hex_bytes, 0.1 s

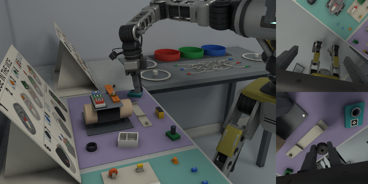R 0 378 885, 15 99 -4, 21 0 98, 25. L 285 63 440, 0 100 0, -67 0 74, 110. Base. Camera 454, 0 41 91, 100 1 0

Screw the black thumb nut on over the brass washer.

85C7447547C78136B8FF2800800800800800800000800800800
